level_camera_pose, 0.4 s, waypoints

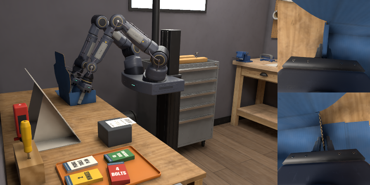R -487 475 1723, -40 89 -22, -48 -1 88, 18. L -362 472 1512, -35 91 -21, -52 0 86, 9. Base. Camera 494, 0 26 96, 100 -1 0
R378619681460589478452499588018 L410618628465591479448500586009 B500500500

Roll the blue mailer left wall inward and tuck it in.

R379619680460589478451500587030 L409620628464591478448500586000
